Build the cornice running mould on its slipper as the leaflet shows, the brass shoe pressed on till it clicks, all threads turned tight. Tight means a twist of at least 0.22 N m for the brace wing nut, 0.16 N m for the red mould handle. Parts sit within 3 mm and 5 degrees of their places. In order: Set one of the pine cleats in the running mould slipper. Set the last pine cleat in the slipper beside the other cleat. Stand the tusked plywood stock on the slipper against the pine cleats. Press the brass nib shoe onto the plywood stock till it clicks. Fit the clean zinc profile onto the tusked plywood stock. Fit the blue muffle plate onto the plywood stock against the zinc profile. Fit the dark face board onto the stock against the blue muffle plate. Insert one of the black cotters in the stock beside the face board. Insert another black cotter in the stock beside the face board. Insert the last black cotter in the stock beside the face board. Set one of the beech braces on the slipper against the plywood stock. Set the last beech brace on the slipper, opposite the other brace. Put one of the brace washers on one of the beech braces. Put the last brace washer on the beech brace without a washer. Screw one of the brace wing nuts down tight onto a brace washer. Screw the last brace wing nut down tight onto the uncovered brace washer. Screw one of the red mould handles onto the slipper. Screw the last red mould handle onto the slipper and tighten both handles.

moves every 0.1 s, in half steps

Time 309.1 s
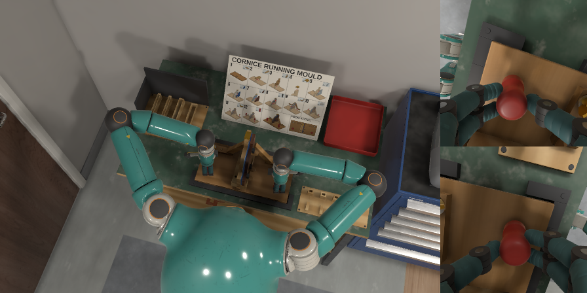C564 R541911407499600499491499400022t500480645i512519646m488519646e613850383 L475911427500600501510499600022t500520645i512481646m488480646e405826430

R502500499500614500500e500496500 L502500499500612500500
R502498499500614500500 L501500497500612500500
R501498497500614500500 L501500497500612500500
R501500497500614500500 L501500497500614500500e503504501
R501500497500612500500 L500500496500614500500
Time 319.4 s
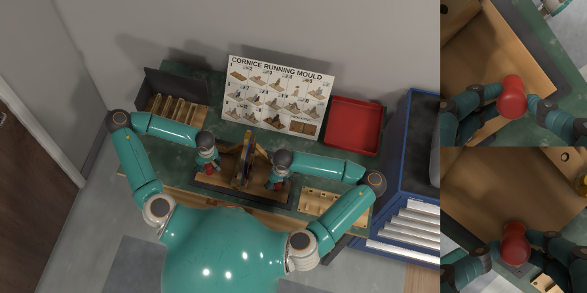C564 R541911406499600499591501541022t500480645i512519646m488519646e613850383 L475911426500600501410500456022t500520644i512481646m488481646e404829431

R499498503500606500500 L498498501500604500500
R501500502500566500500 L500500500500566500500
R500498500500524500500
L500498500
R500498500500500500500
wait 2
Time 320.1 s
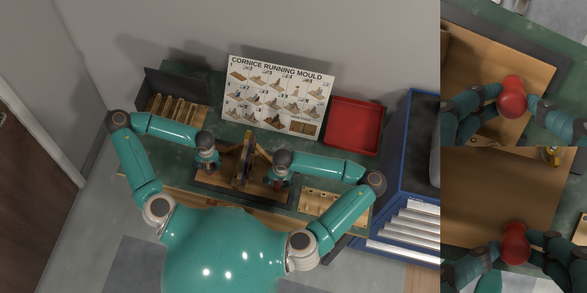C564 R541911406499600499600501502022t500480645i512519646m488519646e613850383 L475911426500600501400500493022t500520644i512481646m488481646e403830431

hold
L499498498
R500496500
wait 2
R500496500500494500500t500512496i500491497m500491497 L499498498500496500500t500489496i500509497m500510497
R500496500500482500500t500501500i500499500m500499500 L499498498500484500500t500501500i500501500m500501500
R500498500500448500500t500499500i500501500m500502500 L499498498500446500500t500501500i500499500m500499500e504494499
R500498500500412500500t500498500i500503500m500503500 L499498498498410501500t500502500i500497500m500498500
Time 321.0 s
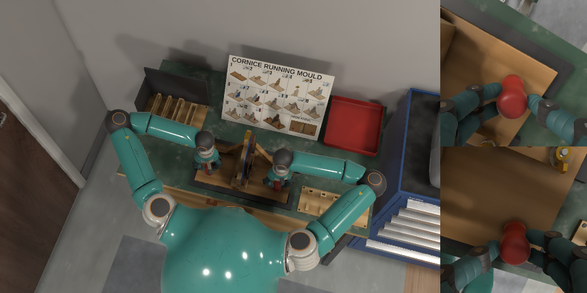C564 R541911406499600499598501521025t500478646i512521647m488520646e613850383 L475911426500600502403500475025t500522645i512480646m488479647e403829431

R499498498500394500500t500498500 L499500498500394500500t500502500m500498500
R501500497500390500500m500502500 L500500500500390500500e502494499
R502502499500390500500i500501500 L500500500500390500500t500500499
R502500499500390500500 L502500499500390500500m500500499
R502500499500390500500t500499500i500501500m500501500e502494499 L502502499500392500500t500499500e503498501
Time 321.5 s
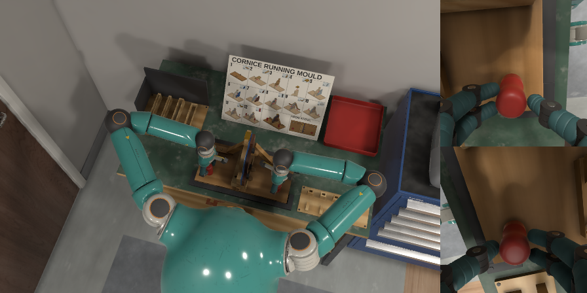C564 R541911406500600499535501594030t500476646i512523647m488523646e613851383 L475911426500600501469501405029t500523644i512477646m488477647e404829431

R502500499500388500500 L500500500500390500500
R500500500500390500500t500499500i500501500m500501500 L500498500500390500500
R500498500500390500500t500499500 L503498501500390500500i500500499e506494500
R500500500500390500500 L503500501501392502500
R503500501500388500500 L501500502503390501500
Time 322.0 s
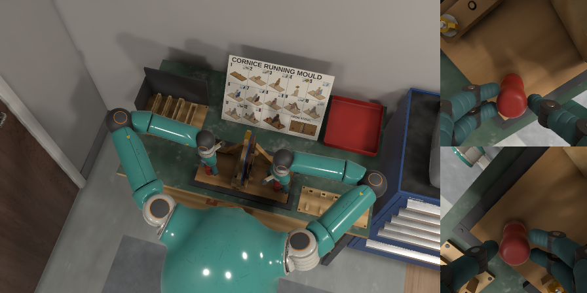C564 R541911406500600499437500578032t500475646i512524647m488524646e613851382 L475911426499600501565501424028t500523645i512477646m488477646e405828431

R501500502500390500500 L500500500502390499500
R501500502500392500500e501496497 L500500500500390500500i500500501e502494499
R500500500500390500500 L501500502500390500500
R501500502500388500500 L501500504502390499500
R499502503500390500500 L499502503500390500500e497498499
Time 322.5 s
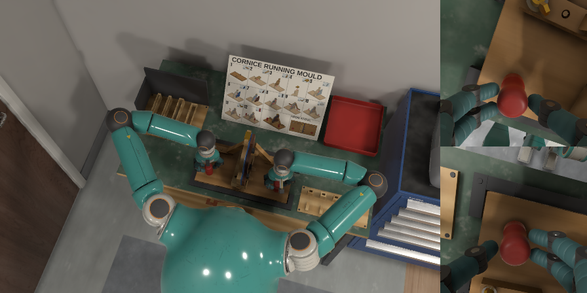C564 R542911406499600499401499487032t500475646i512524647m488524646e613851382 L476911426500600501599500516029t500523645i512477646m488477646e405827431

R499500503500390500500 L498500501500390500500
R500498500500390500500e500494500 L498498501500390500500
R500498500500388500500 L498498501500388500500
R498500501500390500500 L498500501500390500500e504496499
R498502501500390500500 L498502501501392502500
